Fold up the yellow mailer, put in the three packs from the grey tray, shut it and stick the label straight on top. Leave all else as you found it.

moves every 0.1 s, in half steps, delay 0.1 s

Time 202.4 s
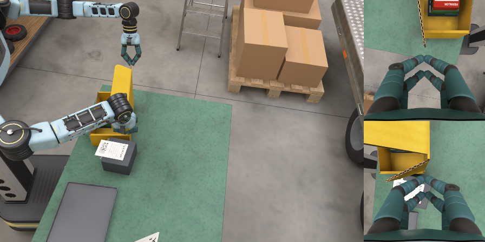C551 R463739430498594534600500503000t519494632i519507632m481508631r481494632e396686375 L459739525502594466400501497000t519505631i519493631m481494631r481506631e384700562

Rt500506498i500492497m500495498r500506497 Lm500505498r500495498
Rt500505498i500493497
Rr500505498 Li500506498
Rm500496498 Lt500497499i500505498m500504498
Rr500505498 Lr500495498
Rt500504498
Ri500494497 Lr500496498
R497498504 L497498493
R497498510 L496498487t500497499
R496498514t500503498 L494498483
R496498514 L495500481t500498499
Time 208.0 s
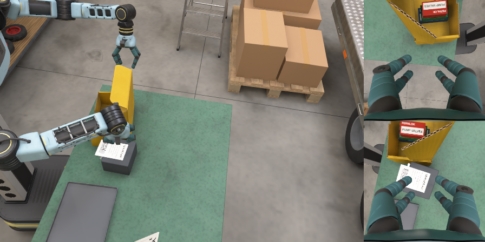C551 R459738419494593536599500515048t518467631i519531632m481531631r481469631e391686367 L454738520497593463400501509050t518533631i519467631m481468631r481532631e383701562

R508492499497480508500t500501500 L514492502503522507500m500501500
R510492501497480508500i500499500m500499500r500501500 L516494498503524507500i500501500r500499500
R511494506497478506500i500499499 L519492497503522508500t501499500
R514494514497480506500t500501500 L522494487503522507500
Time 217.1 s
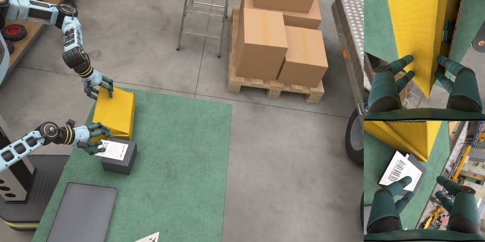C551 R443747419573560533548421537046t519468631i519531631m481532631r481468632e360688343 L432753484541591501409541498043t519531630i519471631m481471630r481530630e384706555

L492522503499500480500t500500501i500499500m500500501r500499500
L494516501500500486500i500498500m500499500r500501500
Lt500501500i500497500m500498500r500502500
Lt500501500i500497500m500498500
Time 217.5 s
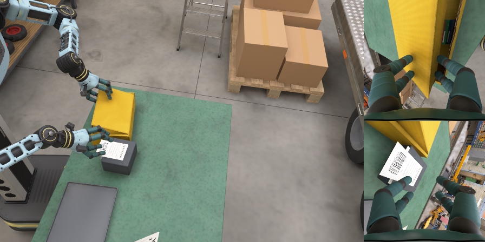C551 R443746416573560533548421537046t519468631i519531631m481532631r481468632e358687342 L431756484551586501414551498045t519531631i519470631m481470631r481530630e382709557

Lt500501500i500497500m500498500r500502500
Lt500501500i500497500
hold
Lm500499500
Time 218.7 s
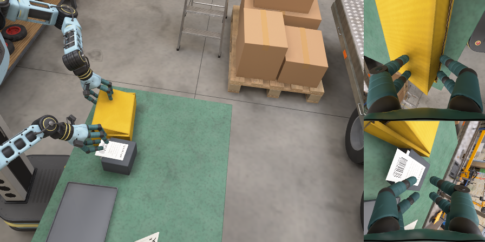C551 R441745418570568522563427527023t519478630i519518629m481518629r481482629e363687344 L430757484533594501406533498060t519538631i519462631m481463631r481536630e384707555

R479486517500534526500i500505501m500505501 L488514500498500544500
R479488517500534526500 L490516501498500538500m500499501r500501501
R479488517500534526500 L492518501498500528500i500500501
R481490517500534524500 L496516501499500518500
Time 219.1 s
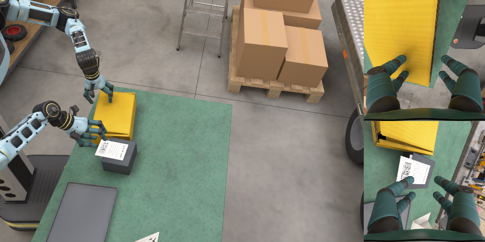C551 R438743420562578509577438513038t519473631i519527631m481527631r481473631e370687348 L427759484508600500400508498066t519540631i519458631m481458631r481540631e386707551

R479494517500534524500 L496514501i500501501m500503501
R481502517500534524500 L498512502i500502500
R481514517502534527500 Li500503500m500504500
R484530514501530522500 L498498502i500503500
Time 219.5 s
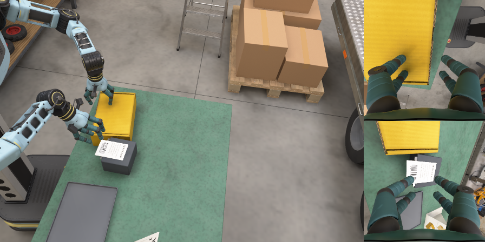C551 R434742422550586498586450496038t519473631i519527631m481527631r481473631e377689353 L427761484500600500400500498067t519540631i519457631m481457632r481540631e387707550

R488546510502520516500 L495480503m500505500
R491548505 L495460509
R496534501500504502500 L493442519m500501500
L495434536m500499500
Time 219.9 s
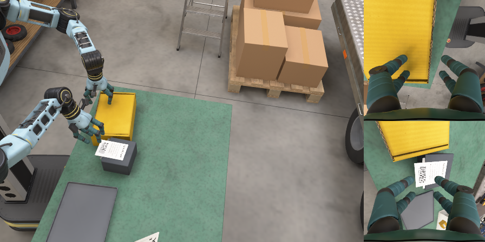C551 R432749424540591493590459484038t519473631i519527631m481527631r481473631e381692357 L427759485500600500400500498064t519540631i519459631m481461631r481540631e387707550

L497440560
R498500502 L500452581
L501462587
L501472575e476474553
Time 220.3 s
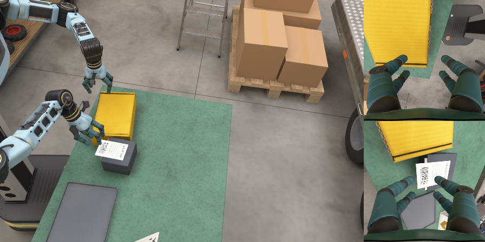C551 R432751424540591492590459483038t519473631i519527631m481527631r481473631e381693358 L426749493500600500400500498064t519540631i519460631m481460631r481540631e385703557

L499482546
hold
hold
hold
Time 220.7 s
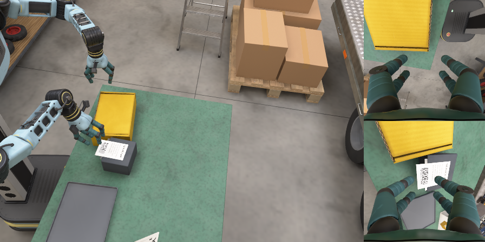C551 R432751424540591492590459483038t519473631i519527631m481527631r481473631e381693358 L427746502500600500400500498064t519540631i519460631m481460631r481540631e382700564

L498500500
hold
R500514500
R506534499
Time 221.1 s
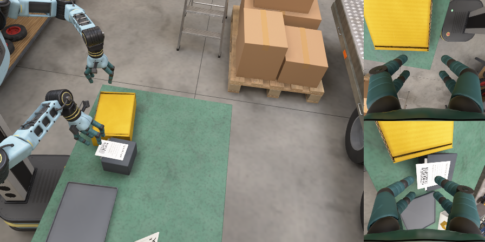C551 R432751424540591492590459483038t519473631i519527631m481527631r481473631e381693358 L427746502500600500400500498064t519540631i519460631m481460631r481540631e382700564

R510552497
R513558496e504514511
R511552496
R510542497
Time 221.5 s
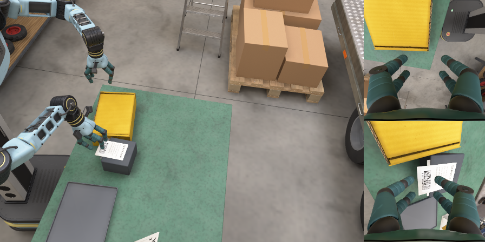C551 R434759424540591492590459483038t519473631i519527631m481527631r481473631e382695359 L427746502500600500400500498064t519540631i519460631m481460631r481540631e382700564

R515526496
R523514495
R529504494
R533500493
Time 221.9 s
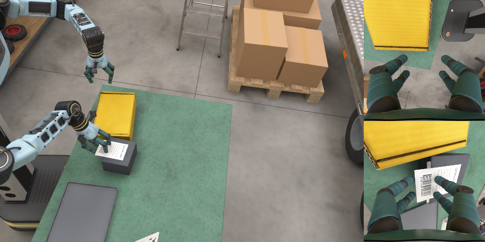C551 R438764423540591492590459483038t519473631i519527631m481527631r481473631e382697360 L427746502500600500400500498064t519540631i519460631m481460631r481540631e382700564

R525494496
R512488498
R502482498
R500478500
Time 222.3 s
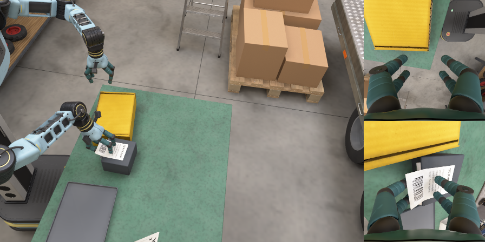C551 R442763422540591492590459483038t519473631i519527631m481527631r481473631e383696361 L427746502500600500400500498064t519540631i519460631m481460631r481540631e382700564

R498482500
hold
hold
hold
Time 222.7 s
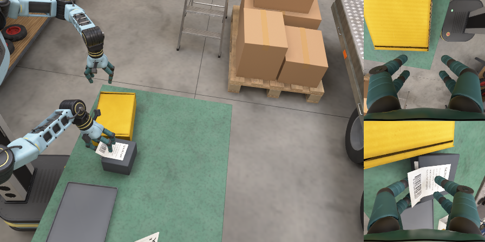C551 R442761422540591492590459483038t519473631i519527631m481527631r481473631e383695361 L427746502500600500400500498064t519540631i519460631m481460631r481540631e382700564

Rt500504500i500497500m500497500r500503500 L507500497497514495500t500496500i500503500m500503500r500497500
Rt500505500i500496500m500495500r500504500 L513502494493528491500t500488500i500511500m500511500r500488500
R496498501t500505500i500496500r500504500 L522502491492538489500t500488501i500511500m500512500
R496496501t500505500i500496500m500496500r500504500 L522502489490542488500t500488500i500512499m500512499r500488499
R494496501t500505500i500496500m500496500r500504500 L524502489490542488500t500488500i500512500m500513500r500487500
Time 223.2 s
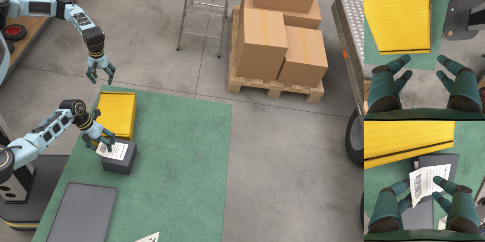C551 R442761422540591492590459483030t519478631i519524631m481523631r481476631e383695361 L429746501503600497401504510047t519530631i519467632m481468632r481532632e382699564

R494494501t500505500i500496500m500496500r500504500 L524502489490542486500t500489500i500512500m500513500r500488500
Rt500505500i500496500m500496500r500504500 L524504491490542486500t500494500i500511500m500505500r500490500
R494496501t500505500i500496500m500496500r500504500 L524504491490542486500t500496500i500506500m500506500
R492496501t500505500i500496500m500496500r500504500 L524504489490544486500t500497499i500503499m500504499r500497499
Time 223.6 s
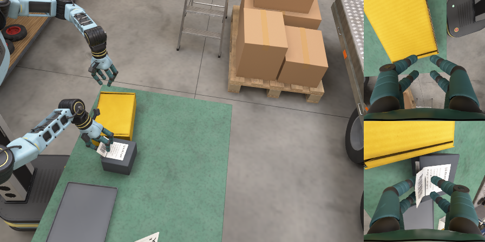C551 R441760422540591492590459483020t519484631i519519631m481519631r481480631e383695360 L433747499509599490406511533021t519518631i519481631m481481631r481519631e381700565

R492496501t500505500i500496500m500496500r500504500 L524502489490544486500t500493498i500508497m500511497r500491497
R492494501t500505500i500496500m500496500r500504500 L524502489490542486500t500499500i500501500m500501500r500499500
Rt500505500i500496500m500496500r500504500 L524502489490542486500t500502501
R494494501t500505500i500496500m500496500r500504500 L524502489490542486500t500503501
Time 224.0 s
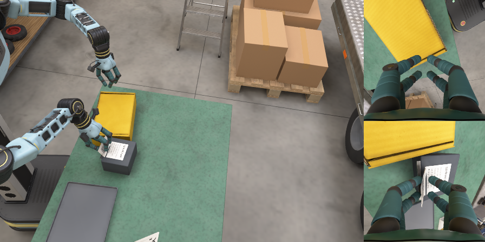C551 R440760423540591492590459483009t519490631i519515631m481514631r481485631e383695360 L438747497512598482419520555010t519513630i519487630m481488630r481512630e381700565

R494496501t500505500i500496500m500496500r500504500 L524502489490542488500
Ri500496500m500496500r500504500 L524502489490542488500
R496496499i500496500m500496500r500504500 L524504489490542488500
R498482500i500501500m500496500r500504500 L524504489488542486500
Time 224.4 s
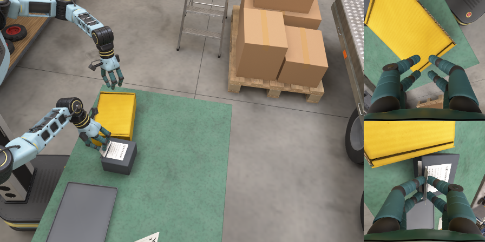C551 R439759423540591492590459483000t519495631i519511631m481510631r481490631e383695360 L442748495513595473436529571015t519515631i519485631m481485631r481515631e381700565

R502464498i500501500m500501500r500504500 L524502489488542486500
R504440499t500502499i500499500m500499500r500502500 L524502489490542486500
R508420499t500513493i500481491m500482491r500516491 L524502487490544486500
R510400499500500498500t500523485i500466478m500467477r500530478e509460495 L524504489490544486500
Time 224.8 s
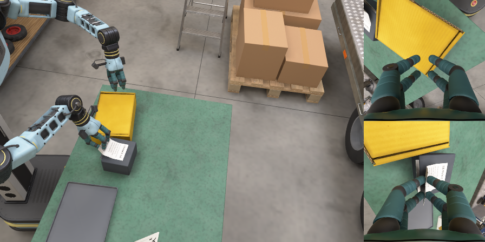C551 R440754423540591492590459483000t519496631i519511631m481509631r481493631e383693359 L447748493512592463458538582015t519515631i519484631m481484631r481515631e382701563

R514386504499500496500t500529478i500458465m500460465r500538466e514456500 L524504489490542486500
R512392530499496492500t500528479i500459466m500461466r500537467e527462520 L524504489490542486500
R511408562497492490500t500527480i500460467m500462467r500537468e542476543 L526502490490542486500
R506440598498488488500e555488565 L526502490490542486500
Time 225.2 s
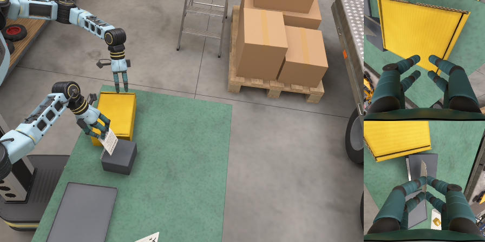C551 R442737423542590493589457484000t519499629i519508630m481505630r481496629e384687359 L451749491508589456482545588015t519515631i519484631m481484631r481515631e384702560

R503470620498488486500t500522485i500465475m500467475r500531476e561498582 L526502490490542486500
R499490629498486486500t500519488i500470480m500471480r500527481 L526502490490542486500
R497498633500484486500 L524502489490540486500
R495502631500484486500t500522486i500466476m500468476r500531477 L515502492493528491500
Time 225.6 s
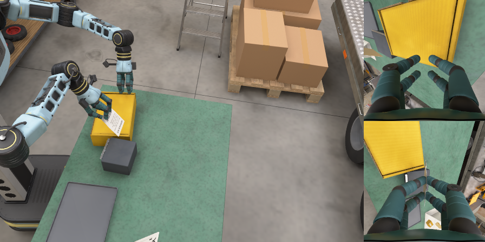C551 R443730441549587494586450490000t519498630i519508630m481506630r481496629e394686371 L456750489503586449508551586015t519515631i519484631m481484631r481515631e387703555

R494508626500484488500t500524483i500463471m500464472r500534473
R495522606500488488500t500526481i500460467m500462468r500537469e526512587
R494536580501490492500e515514565
R495534546501494494500
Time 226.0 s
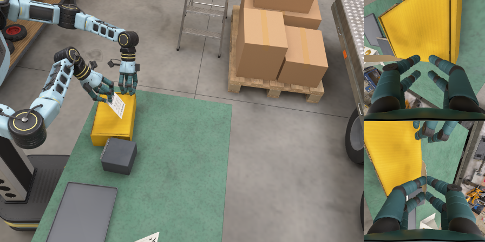C551 R443731462555583498583445498000t519498629i519508630m481505630r481496629e401688388 L458750488499584446520553582015t519515631i519484631m481484631r481515631e389703551

L496498497
hold
R498502498t500522485i500465474m500467475r500531476
Rt500519488i500469479m500471480r500527481
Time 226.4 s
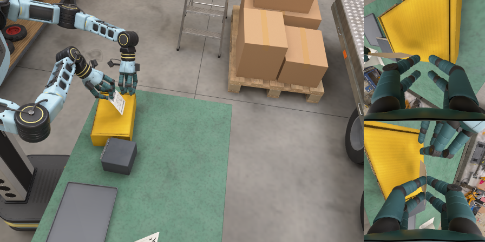C551 R443735468557582499582443500000t519498629i519508630m481505630r481496629e401689393 L458750488499584446520553583015t519515631i519484631m481484631r481515631e389702551

hold
hold
hold
L498498498
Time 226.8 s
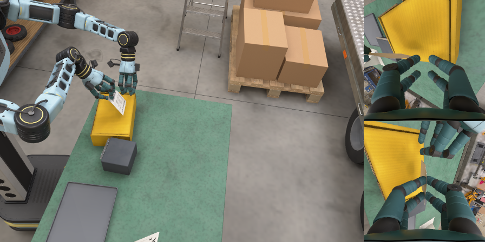C551 R443735468557582500582443500000t519498630i519508630m481506630r481495629e401689393 L458750488499584446520553583015t519515631i519484631m481484631r481515631e389702551

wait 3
R502516498498502500500
R506532499496502499500
R508542501494504499500
R506538501
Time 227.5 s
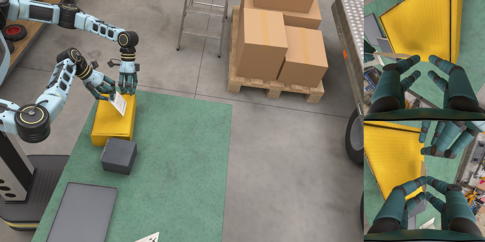C551 R444737468557582498582443500000t519498630i519508630m481506630r481495629e401690393 L458750488500584446520553583015t519515631i519484631m481484631r481515631e389702551

R502530500
R498526500t500519489
R486528500500500500500
R472532500 L497500493
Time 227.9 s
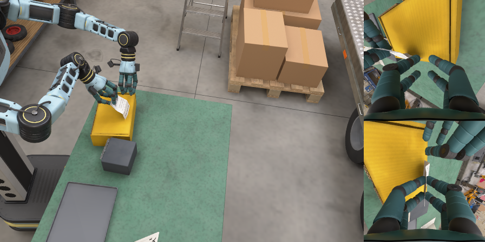C551 R445743469558582496582442500000t519498630i519508630m481505630r481495630e401693395 L458750488500584446520553583015t519515631i519484631m481484631r481515631e389702551

R466538499 L498502475
R468542499 L497508453
R474544498e495516503 L496512429
R478542497 L497518413
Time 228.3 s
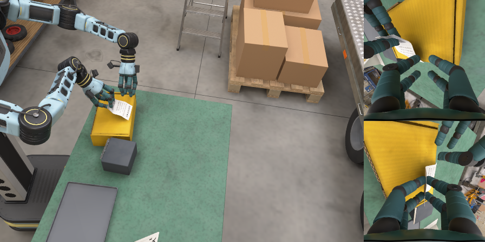C551 R440749469558582496582442500000t519498630i519508630m481505630r481495630e400696395 L458751485499584446520553583015t519515631i519484631m481484631r481515631e389703549

R484528498 L494526414
L495532424e514504445
R496502499 L495536449
L497534467
